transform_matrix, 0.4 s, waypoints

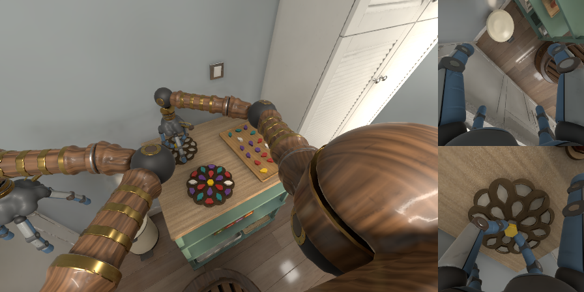R 779 -191 48, -1 -1 -100, 10 99 -1, 26, tips 0 -23 179, 142 0 161, 0 23 179, -142 0 161. L 605 329 119, 0 0 -100, 0 -100 0, 195, tips 0 110 179, 110 0 179, 0 -110 179, -110 0 179. Base. Head -32 46. Camera 107 -44 709, 59 -37 -72, -53 -85 0
right matrix: -0.995 0.103 -0.007 0.779 0.103 0.995 -0.007 -0.191 0.006 -0.007 -1.000 0.048; gripper: 0.026; thumb: 0.000 -0.023 0.179; index: 0.142 0.000 0.161; middle: 0.000 0.023 0.179; ring: -0.142 0.000 0.161
left matrix: 1.000 0.000 -0.002 0.605 0.000 -1.000 0.002 0.329 -0.002 -0.002 -1.000 0.119; gripper: 0.195; thumb: 0.000 0.110 0.179; index: 0.110 0.000 0.179; middle: 0.000 -0.110 0.179; ring: -0.110 0.000 0.179
base: 0.000 0.000 0.000
head: -0.557 0.802

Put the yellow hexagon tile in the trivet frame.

right matrix: -0.995 0.104 -0.004 0.779 0.104 0.995 0.002 -0.189 0.004 0.002 -1.000 0.047; gripper: 0.022; thumb: 0.000 -0.021 0.178; middle: 0.000 0.020 0.178
left matrix: 1.000 0.000 -0.002 0.604 0.000 -1.000 0.002 0.328 -0.002 -0.002 -1.000 0.120
